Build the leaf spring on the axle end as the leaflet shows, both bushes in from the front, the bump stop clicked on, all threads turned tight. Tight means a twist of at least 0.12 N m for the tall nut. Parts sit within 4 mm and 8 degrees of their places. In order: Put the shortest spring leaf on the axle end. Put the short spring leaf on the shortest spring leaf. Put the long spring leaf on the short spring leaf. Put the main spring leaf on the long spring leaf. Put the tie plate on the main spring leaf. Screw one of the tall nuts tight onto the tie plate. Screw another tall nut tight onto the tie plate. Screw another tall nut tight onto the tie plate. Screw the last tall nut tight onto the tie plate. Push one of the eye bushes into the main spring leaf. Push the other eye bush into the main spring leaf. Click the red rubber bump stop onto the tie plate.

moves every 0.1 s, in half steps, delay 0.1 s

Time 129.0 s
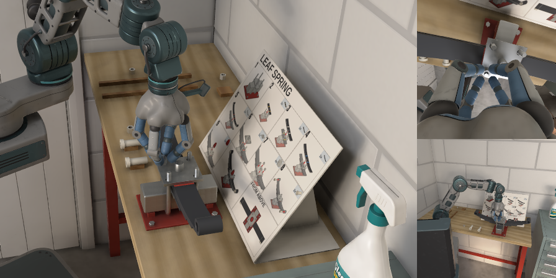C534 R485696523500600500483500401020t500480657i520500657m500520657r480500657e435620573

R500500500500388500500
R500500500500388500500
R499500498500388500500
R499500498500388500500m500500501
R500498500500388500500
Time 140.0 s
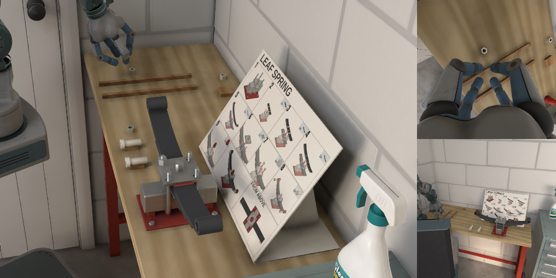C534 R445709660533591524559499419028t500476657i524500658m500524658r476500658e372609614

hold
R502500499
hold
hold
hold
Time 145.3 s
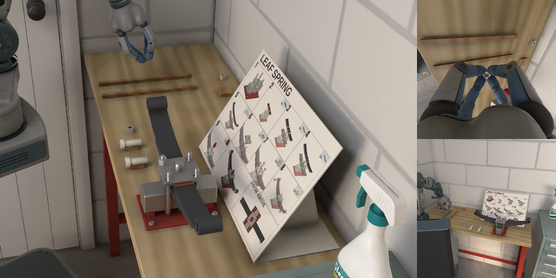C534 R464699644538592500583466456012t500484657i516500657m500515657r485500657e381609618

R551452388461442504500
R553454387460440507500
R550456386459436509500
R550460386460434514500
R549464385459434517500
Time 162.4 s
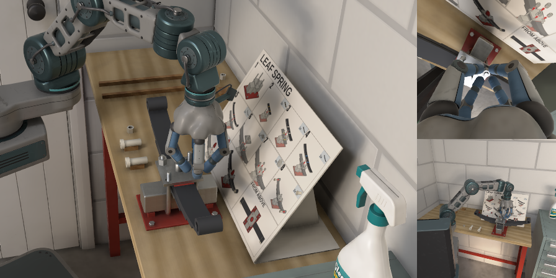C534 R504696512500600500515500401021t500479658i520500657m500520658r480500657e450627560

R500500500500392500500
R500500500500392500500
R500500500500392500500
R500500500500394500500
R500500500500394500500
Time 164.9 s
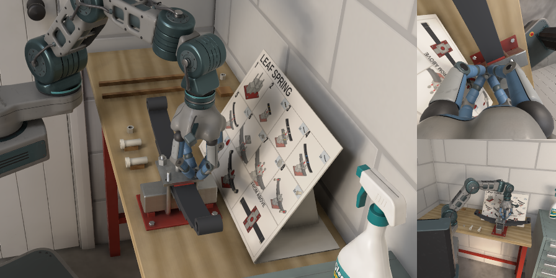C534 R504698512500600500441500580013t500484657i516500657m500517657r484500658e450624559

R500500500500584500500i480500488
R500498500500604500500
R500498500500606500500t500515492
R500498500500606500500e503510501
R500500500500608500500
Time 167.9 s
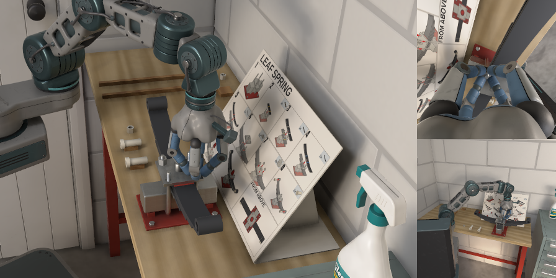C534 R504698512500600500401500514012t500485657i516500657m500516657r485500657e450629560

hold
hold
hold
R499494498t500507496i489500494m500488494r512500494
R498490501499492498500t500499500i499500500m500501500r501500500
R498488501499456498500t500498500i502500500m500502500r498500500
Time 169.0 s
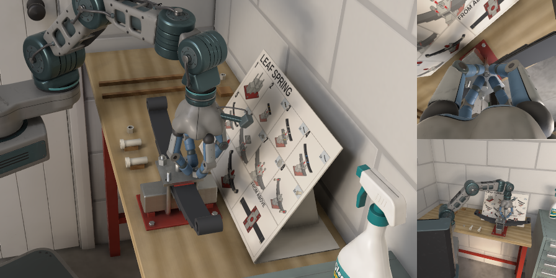C534 R504696512500600499414500449020t500481657i520500657m500520658r481500658e450628561

R502502499500394500500
R502500499500394500500
R500500500501392502500
R498500501501392502500e502504499
R500500500500394500500
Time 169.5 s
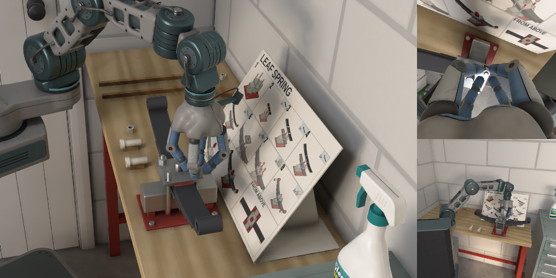C534 R504696512500600499485500401022t500480657i520500657m500520657r480500658e450627560

R500500500500394500500
R500500500500392500500
R500500500500392500500
R499498498500394500500e502502496
R500498500500394500500
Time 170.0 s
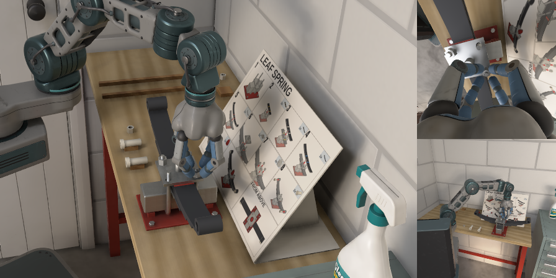C534 R504696512500600500580500440022t500480657i520500657m500520657r480500658e450626560

R501500502501394502500
R500500500500394500500
R500500500500392500500
R498500501500392500500
R500500500500394500500
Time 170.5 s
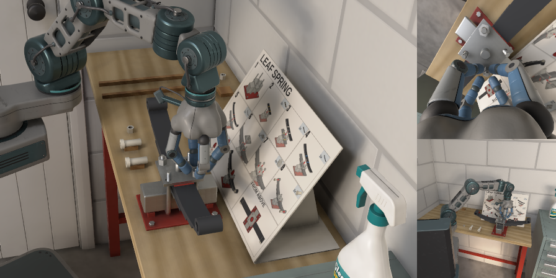C534 R504696512500600500594500533022t500480657i520500657m500520657r480500658e450626559

R500500500500394500500e501502502
R500500500500392500500
R500500500500392500500
R500500500500394500500
R500500500500394500500
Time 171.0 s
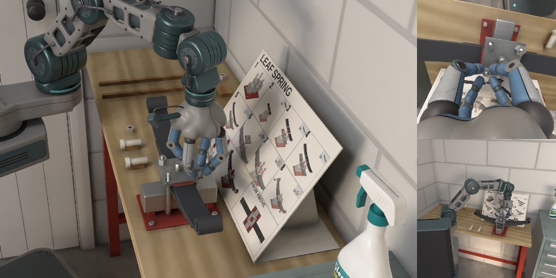C534 R504696512500600500534500594022t500480657i520500657m500520657r480500658e450625559

R500502500499394498500
R500506500500400500500
R500508500500436500500
R500508500500476500500t500505500i496500500m500495500r506500499
hold
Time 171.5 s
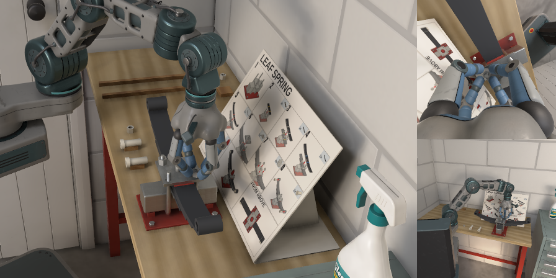C534 R504697512500600500446500584022t500480657i520500657m500520657r480500658e450624559

Rt500505500m500495500r506500500
Ri501500500m500499500r500500499
Rt500505497i492500496m500491495r509500495
Rt500510494i483500491m500483490r518500490
R500500500500506500500t500514491i477500487m500477486r524500486
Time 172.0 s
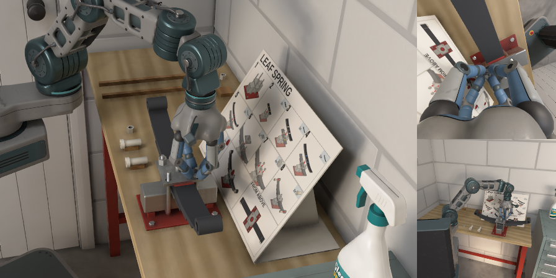C534 R504698512500600500442500582013t500484657i518500657m500516657r483500657e450624559

R500500500500544500500t500513493m500478487r523500487
R500500500500582500500t500510495i482500491m500482490r519500490e501508502
R498500501500602500500t500509496i484500492m500484491r517500491
R498500501498606501500t500510495i482500491m500481490r519500490
R500500500500608500500t500512493i480500488m500480488r521500488
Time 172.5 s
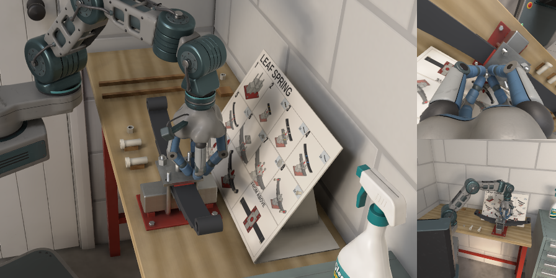C534 R504698512500600500498500600012t500485657i517500657m500516657r484500657e450625559

R500500500500608500500t500513493i479500488m500478487r522500487
R500500500500608500500
R501500502500606500500e500510504
R501500502500606500500
R501500502500608500500
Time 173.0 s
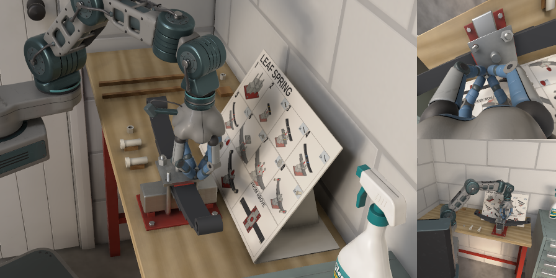C534 R504698512500600500582500558011t500485656i516500657m500516657r484500657e450626560

R501500502500608500500
R501500502500606500500
R500500500500606500500
R500500500500606500500
R502500499500608500500
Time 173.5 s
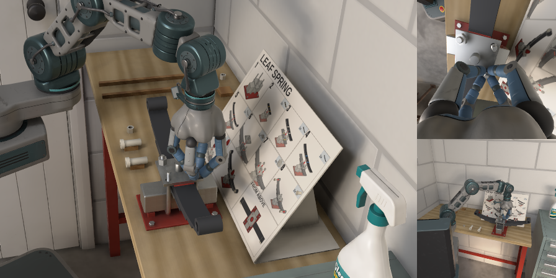C534 R504698512500600500593500464011t500485656i516500657m500516657r484500657e450627560

R502500499500608500500
R502500499500608500500
R500500500500606500500e501510502
R501500497500606500500
R500500500500608500500
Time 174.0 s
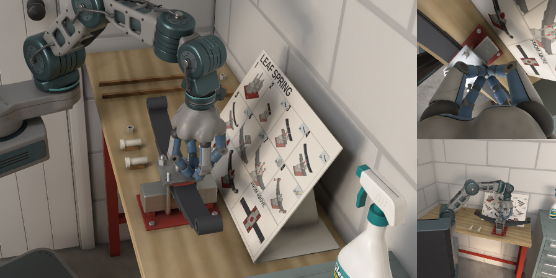C534 R504698513500600500523500403011t500485656i516500657m500516657r484500657e450628560

R499500498500608500500
R499500498499608498500
R499500498499608498500
R499500498500606500500
R500500500500606500500
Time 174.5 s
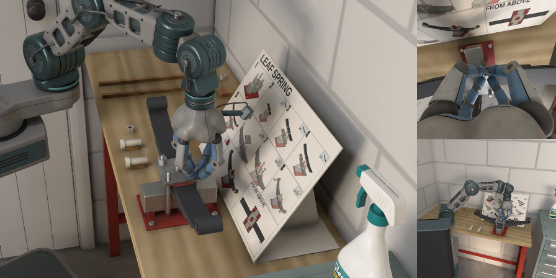C534 R504698513500600500431500427011t500485656i516500657m500516657r484500657e450628560

R500500500500608500500
R499500498500608500500
R499500498500600500500
R499500498500564500500
hold
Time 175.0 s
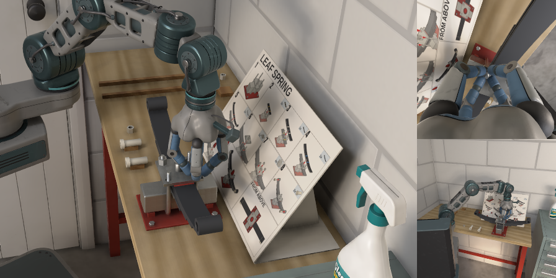C534 R504698512500600500400500505011t500485656i516500657m500516657r484500657e450629560

R500500500500504500500
hold
hold
R499496498t500506497i489500494m500489494r512500494
R499492498500492500500t500499500i499500500m500499500r499500500
R499490498500456500500t500498500i502500500m500502500r498500500e500500500
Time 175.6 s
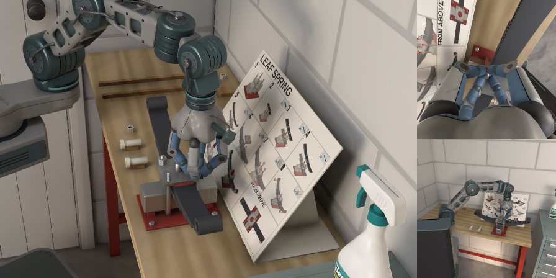C534 R504698512500600500401500515012t500485657i517500657m500516657r483500657e450629560

R500488500499416498500t500498500i503500500m500502500r498500500e498502504
R499494503500398500500m500502499
R499500503500394500500i501500500
R500500500500394500500t500498500i501500500m500502500r499500500
R500500500500392500500
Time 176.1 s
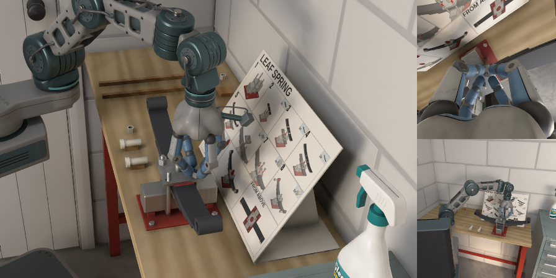C534 R504696512500600500419500441017t500482657i519500657m500519657r481500657e450628561

R501500502500392500500t500498501r499500500
R500500500500394500500r499500500
R499500498500394500500t500499501i501500501
R500500500500394500500e502502496
R500500500501392502500
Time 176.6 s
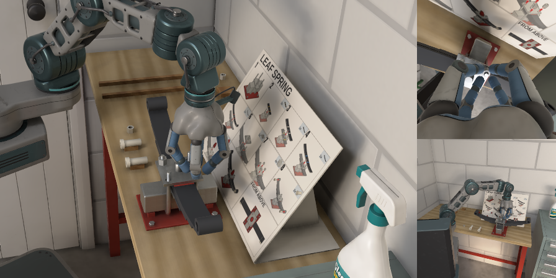C534 R504696512501600500504500400021t500480658i520500657m500520657r480500657e450627560

R500500500501392502500
R500500500500394500500
R500500500500394500500
R498500501500394500500e502500499
R500500500500394500500
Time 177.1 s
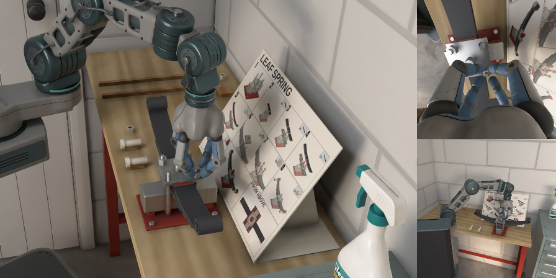C534 R504696512500600500580500440021t500480658i521500658m500520657r480500657e450626560

R500500500500394500500
R500498500500394500500
R500498500500394500500e502500499
R500500500500392500500
R500502500500392500500
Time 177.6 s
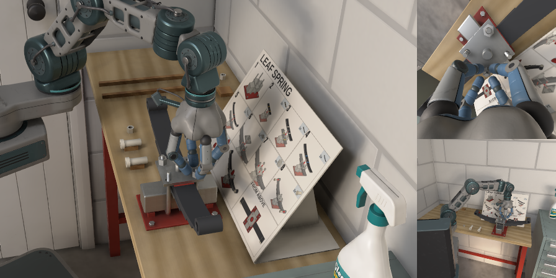C534 R504696512500600500591500541021t500480658i521500658m500520657r480500657e450626559

R499500498500394500500
R500500500500394500500
R501500502500394500500e501502502
R500502500500394500500
R500506500500400500500
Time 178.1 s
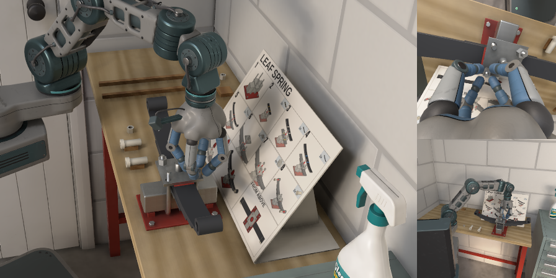C534 R504697512500600500517500599021t500480658i521500658m500520657r480500657e450625559

R499508498500436500500
R500508500500476500500t500506500i494500500m500496501r505500500
hold
Rt500506500i494500500m500496500r505500500
Rt500502499i498500499m500498499r501500499
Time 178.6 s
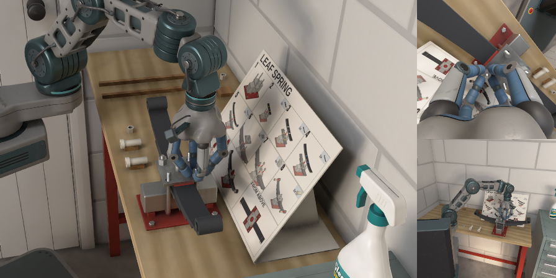C534 R504698512500600500479500598015t500484658i518500658m500518658r483500658e450625559

Rt500508496i489500494m500489494r510500495
Rt500514492i480500488m500479488r519500489
R500500500500506500500t500518490i474500484m500473484r525500485
R499500503500542500500t500517490
R499498503500582500500m500475485
R501498502500602500500
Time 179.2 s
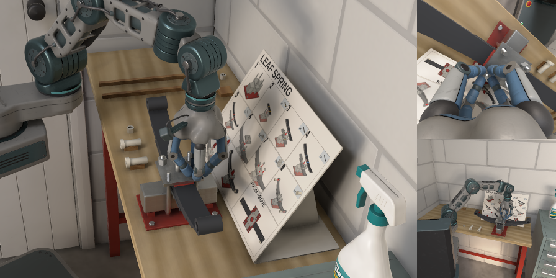C534 R504698512500600500500500600012t500485657i516500657m500516657r485500657e450625559

R501498502500606500500
R501498502500604500500
R501498502500604500500e498510505
R501498502500606500500
R501498502500606500500
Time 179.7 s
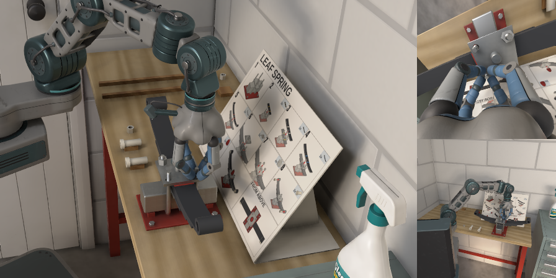C534 R504698512500600500581500558012t500485657i516500657m500516657r485500657e450626559

R501500502500604500500
R501498502500604500500
R503498501500606500500
R502500499500606500500
R502498499500606500500
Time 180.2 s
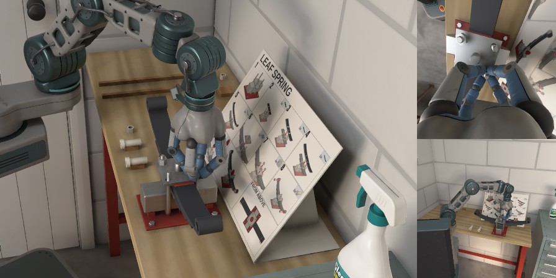C534 R504698513500600500594500466012t500485657i516500657m500516657r485500657e450627560

R502498499500606500500e501510502
R502500499500604500500
R502500499500604500500
R501500497500606500500
R499498498500606500500
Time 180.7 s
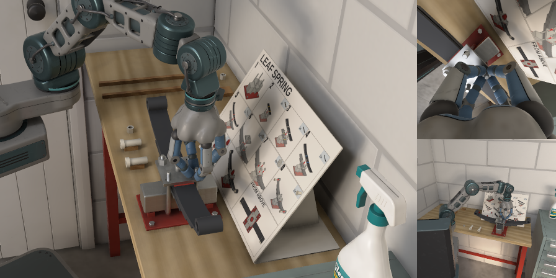C534 R504699513500600500527500404012t500485657i515500657m500516657r485500657e450628560

R499498498500606500500
R499500498500604500500
R499500498500586500500
R499498498500566500500
R499498498500556500500e498508504
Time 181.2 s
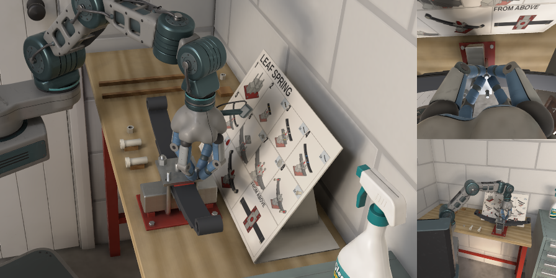C534 R504699513500600500444500417012t500485657i515500657m500516657r485500657e450628560

R499498498498554501500
R500500500498554501500i477500486
R500500500500554500500
R498500501500552500500
R498500501500550500500
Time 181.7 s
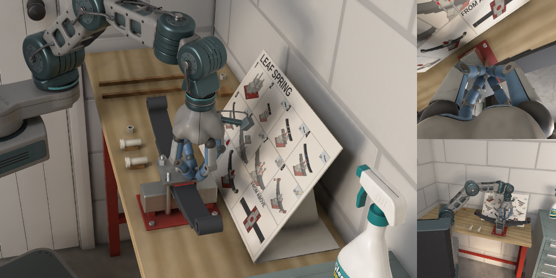C534 R504698512500600500412500453012t500485657i514500657m500516657r484500657e450629560

R499500503500532500500
hold
hold
R498500501500502500500
hold
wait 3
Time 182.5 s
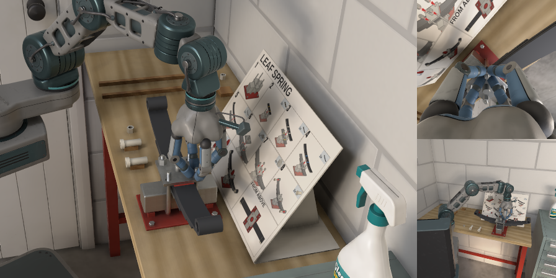C534 R504698513500600500405500470011t500486657i515500657m500516657r484500657e450629561

hold
R498496501t500508496i487500493m500487493r513500493
R498494501t500499500i501500500m500499500r499500500
Rt500498500i502500500m500502500r498500500
R497494499t500496500i503500500m500503500r497500500
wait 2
Rt500499500
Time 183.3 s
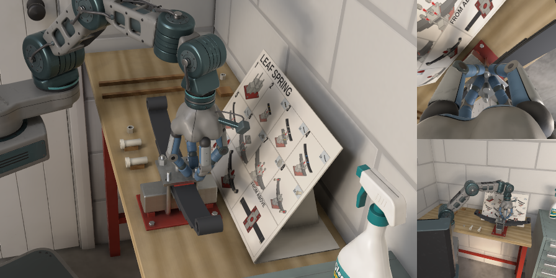C534 R504698512500600500405500470019t500482657i519500657m500520658r480500657e450629560

Rt500499500i501500500
Rt500498500
hold
R501502502
hold
R500500500
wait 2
R500484500
R501468502t500494501i507500500m500507500r493500500
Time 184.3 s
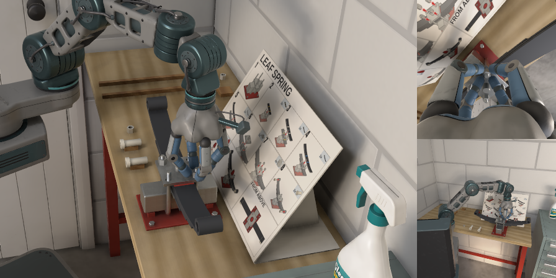C534 R504698512500600500405500470021t500480657i520500657m500520658r480500657e450629560

R500458512499496498500t500482501i519500500m500519500r481500500
R501456527495490496500t500471500i530500500m500530500r471500500
R502456556488484486500t500468500i533500500m500533500r467500500
R502462584480476477500
R500470601476472470500
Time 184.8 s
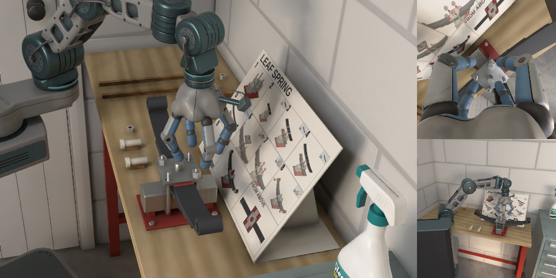C534 R505688518505600496407503464075t500452658i546500658m500546658r454500658e446624567

R499478604474468466500
R501484607475464468500
R502486616477458476500
R503490623482454489500i501500500
R503494623488450500500
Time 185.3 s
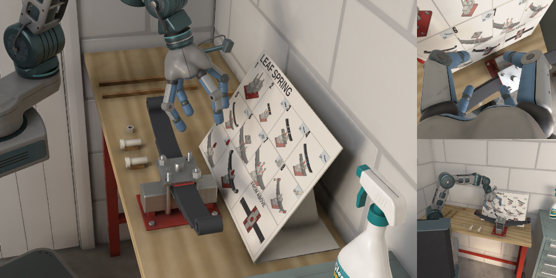C534 R506682543533593481423515438098t500441658i559500658m500559658r441500658e421614594

R504500624490448503500
R502502625489446504500
R502508625489444504500
R501512624489444504500
R500518622488444502500
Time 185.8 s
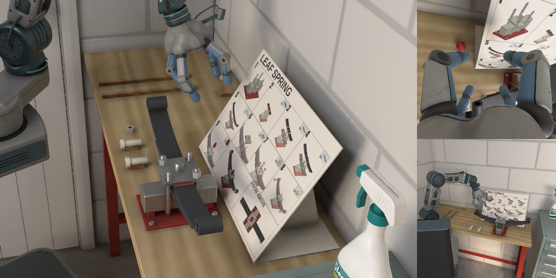C534 R507682579541590489465505406098t500441658i559500658m500559658r441500658e411612605

R499522625487442501500
R500526622487442501500
R502528621488442500500e500514525
R501532619487444498500
R499532620486446496500
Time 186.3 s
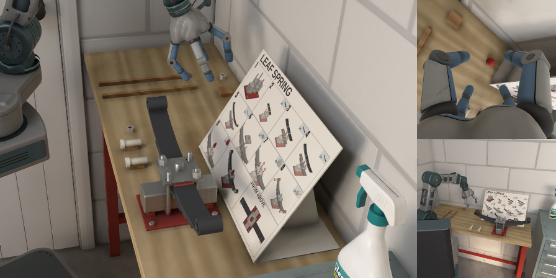C534 R507688612543590500517492402099t500441658i559500658m500559658r441500658e409613612

R502534621488448495500
R504536617489450497500
R503536615489452504500
R507536613486454515500
R508536603485460529500
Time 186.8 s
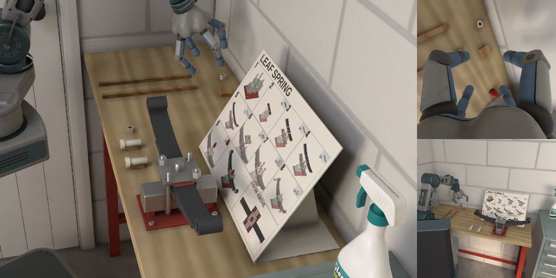C534 R508697644541591510560481422099t500441658i559500658m500559658r441500658e414618621

R509534594484468537500
R509532585485474538500
R508534578486476536500
R507532565490480527500
R504530551494486517500
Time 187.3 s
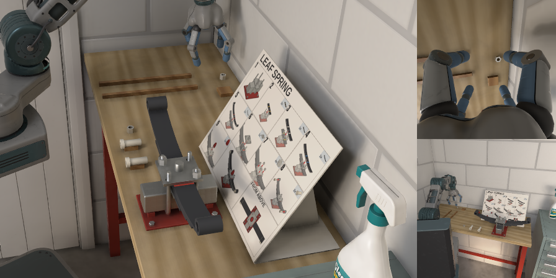C534 R509705667512599505582493444099t500441658i559500658m500559658r441500658e440633634

R501524534496490509500
R500522521499492503500
R501514511
hold
R500500500500500500500
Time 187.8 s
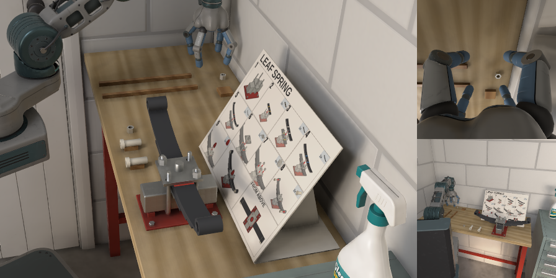C534 R509713677500600500589500453099t500441658i559500658m500559658r441500658e448644638

hold
hold
hold
R511510499
R518524499
R520534498
